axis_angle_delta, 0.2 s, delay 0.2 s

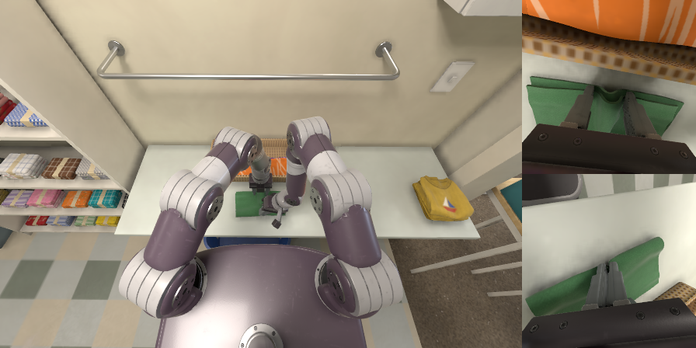R 361 -8 26, 7 48 -87, -2 88 48, 5. L 461 2 23, 0 0 -100, 0 -100 0, 46. Base. Head 0 57. Camera 13 0 874, 54 0 -84, 0 -100 0

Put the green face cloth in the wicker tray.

right position: 0.0 0.0 0.0; rotation: 0.99 0.02 0.11 0.1; gripper: 0.5
left position: 0.0 0.0 -0.3; rotation: -0.83 -0.56 -0.07 0.3; gripper: 3.7
base: 0.0 0.0 0.0
